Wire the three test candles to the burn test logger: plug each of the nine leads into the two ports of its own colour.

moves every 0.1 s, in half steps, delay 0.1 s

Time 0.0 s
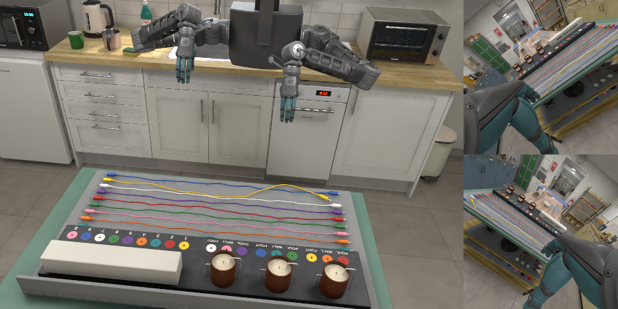C536 R462654589501600500491500400096t515488623i521606624m504606625r487607622e401650665 L552678565499600500510500599096t515512623i521394624m504394625r487393622e639659612

hold
R500494500 L500494500
R500480500e500482500 L500480500e500482500
R500462500e500462500 L500462500e500462500
R500450500e500452500 L499450498e500450500
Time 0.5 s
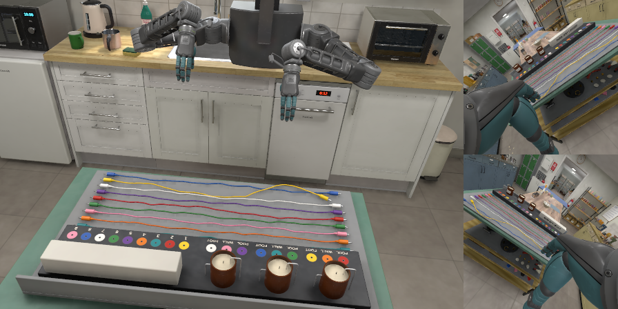C536 R462651590501600500491500400096t515488623i521606624m504606625r487607622e401649665 L553675565499600500510500599096t515512623i521394624m504394625r487393622e639658612

R500448500e501452497 L500448500e499450498
R500452500e503458496 L500452500e499456498
R500462500e500460500 L500462500e500462500
R500478500e497468506 L500478500e501470502
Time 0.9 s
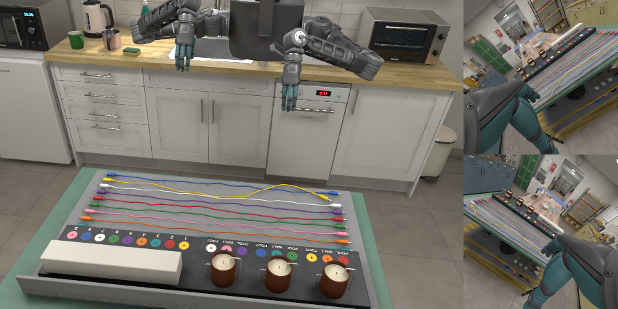C536 R462641589501600500491500400096t515488623i521606624m504606625r487607622e401639664 L552665565499600500510500600096t515512623i521394624m504394625r487393622e639648612

hold
hold
hold
L500498500
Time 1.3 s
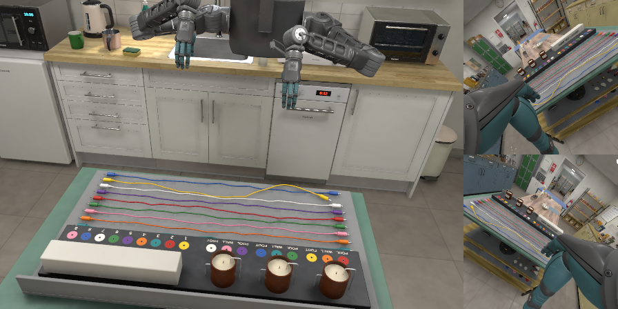C536 R462639590501600500491500400096t515488623i521606624m504606625r487607622e401635665 L552663565499600500510500599096t515512623i521394624m504394625r487393622e640644612

hold
B503500499
B510500497
B521500494
B532500492
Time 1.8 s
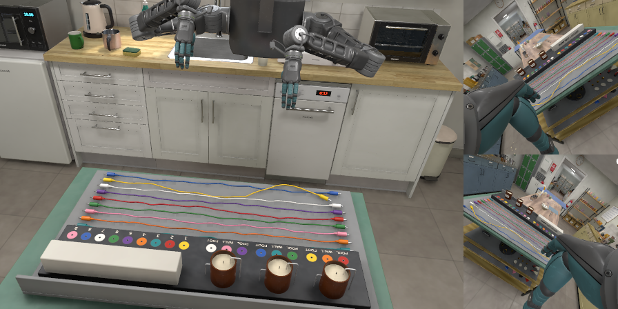C536 R461639589501600500491500400096t515488623i521606624m504606625r487607622e401635664 L552663564499600500510500599096t515512623i521394624m504394625r487393622e639644610

B542500489
B550501487
B558502484
B564502483
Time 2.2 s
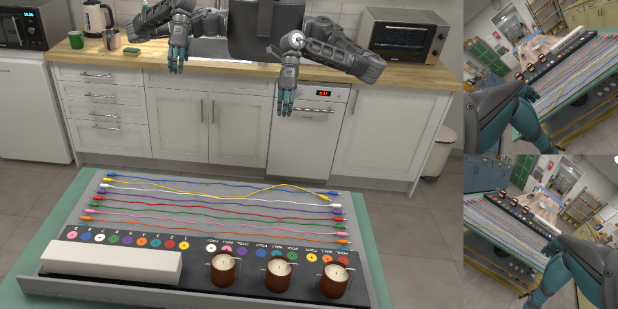C536 R457639575501600500488500401096t515488623i521606624m504606625r487607622e398635653 L546663548499600500513500599096t515512623i521394624m504394625r487393622e635644592

B569503481
B571504481
B572505480
B571506480
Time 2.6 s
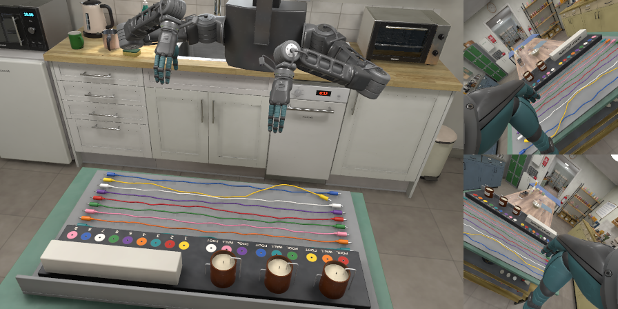C536 R449639552501600500483500401096t515488623i521606624m504606625r487607622e395635633 L537663520499600500518500598096t515512623i521394624m504394625r487393622e628644559

B569507481
B565508482
B559508484
B552507485
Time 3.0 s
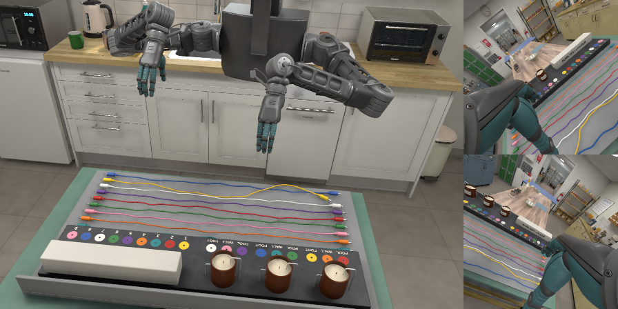C536 R441639529501600500478500403096t515488623i521606624m504606625r487607622e391635612 L527663492499600500524500597096t515512623i521394624m504394625r487393622e620644526

B544506488
B535506490
B525505493
B515503496
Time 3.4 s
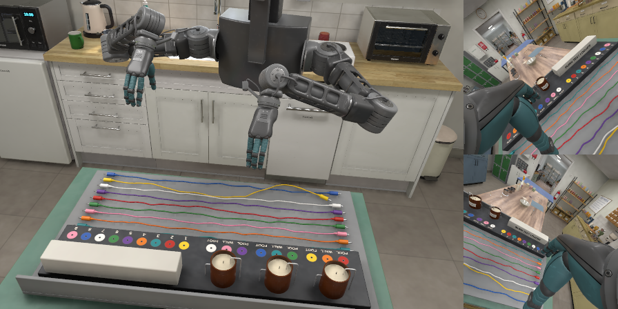C536 R435639513501600500474500403096t515488623i521606624m504606625r487607622e389635598 L521663473499600500527500596096t515512623i521394624m504394625r487393622e615644504

hold
hold
hold
hold
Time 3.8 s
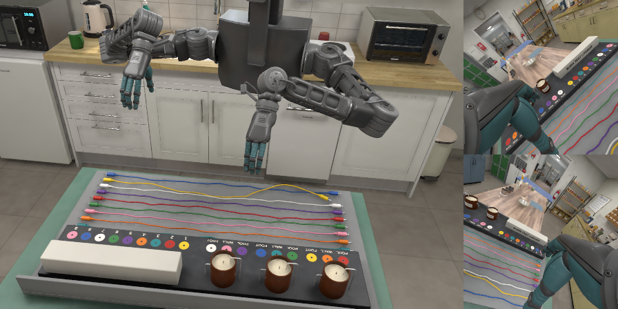C536 R435639510501600500473500404096t515488623i521606624m504606625r487607622e389635595 L520663470499600500528500596096t515512623i521394624m504394625r487393622e614644500

hold
hold
hold
Li499500500m500504500
Li498500500m500524497r500516501
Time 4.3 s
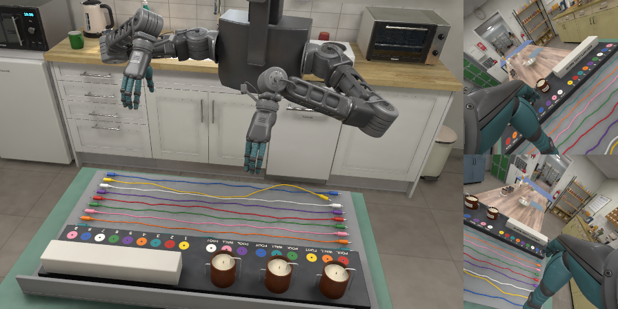C536 R435639510501600500473500404096t515488623i521606624m504606625r487607622e389635596 L520663470499600500528500596096t515512623i521394624m504394625r487393622e614644500

Li496500500m501551480r500544493
Li495500500m502555456r502562465
Lm502535456r503549448
Lm501513473r502521456
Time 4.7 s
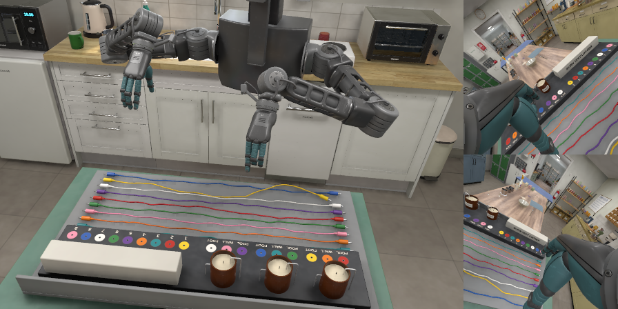C536 R435639510501600500473500404096t515488623i521606624m504606625r487607622e389635596 L520663470499600500528500596078t515512623i517394624m505444605r488438613e614644500

Lr501504480
Lm500501495r500501493
Lr500500496
Ri499500500m500496500
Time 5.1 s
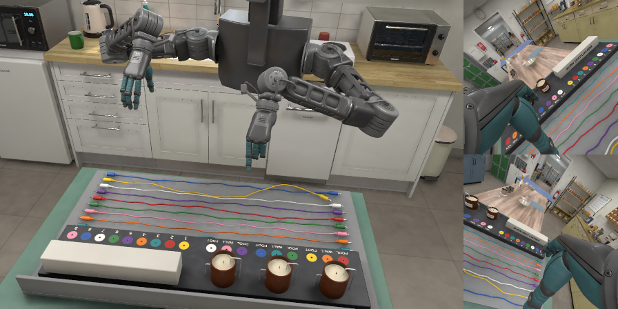C536 R435639510501600500473500404096t515488623i521606624m504606625r487607622e389635596 L520663470499600500528500596071t515512623i515396624m506456578r490460570e614644500

Ri497500500m500476497r500484501
Ri496500500m501449480r500456492
Ri495500500m502445456r502438465
Rm502465456r503452448
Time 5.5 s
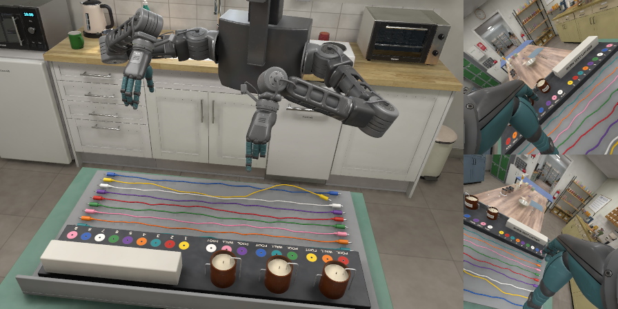C536 R435639510501600500473500404090t515488623i518606624m504580621r487588622e389635596 L520663470499600500528500596071t515512623i515396624m506456575r490460567e614644500

Rm501487473r503478457
Rr501496479
Rm500499495r500499493
Rr500500496
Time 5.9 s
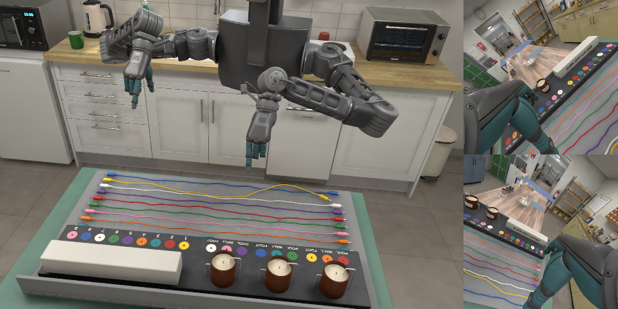C536 R435639510501600500473500404072t515488623i515605624m506544579r490540570e389635596 L520663470499600500528500596071t515512623i515396624m506456575r490460567e614644500

hold
hold
E510510
E532535
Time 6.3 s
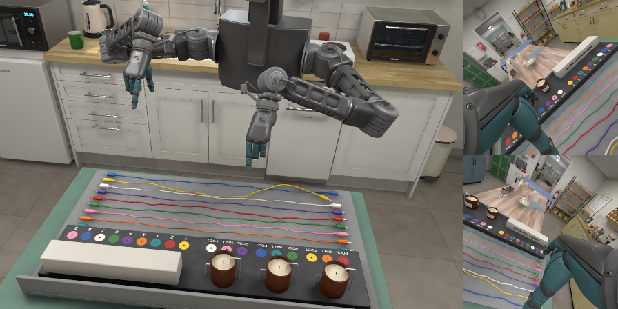C536 R435639510501600500473500404072t515488623i515605624m506544575r490540567e389635595 L520663470499600500528500596071t515512623i515396624m506456575r490460567e614644500

E560564
E577583
E575580
E552556
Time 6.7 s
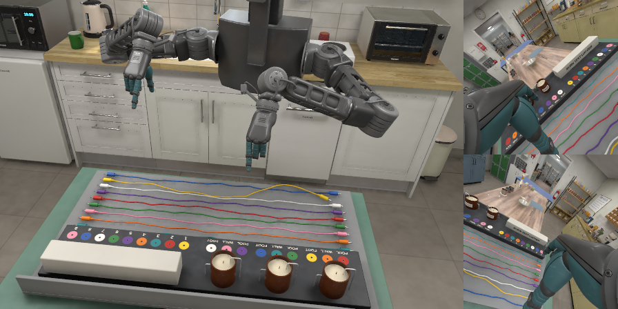C536 R435639510501600500473500404072t515488623i515605624m506544575r490540567e389635595 L520663470499600500528500596071t515512623i515396624m506456575r490460567e614644500

hold
hold
hold
hold
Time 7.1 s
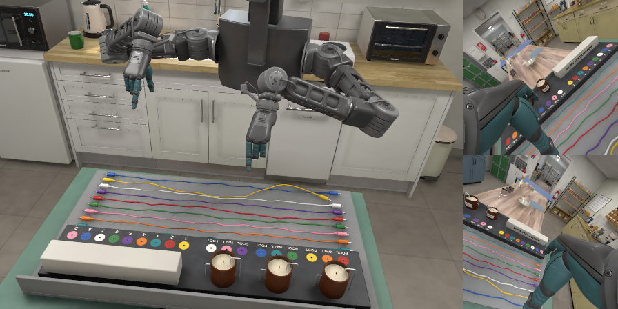C536 R435639510501600500473500404072t515488623i515605624m506544575r490540567e389635595 L520663470499600500528500596071t515512623i515396624m506456575r490460567e614644500

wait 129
R493510490t500509502i500485502 L513504494t500491501i500509501
R485522478t500512502i500483502 L528512489t500488501i500512501
R473538460502498506500t500512501i500485501 L548520481498498494500t500485501i500511500
R464548446502498512500t500511500i500489500 L563526474498498488500t500487500
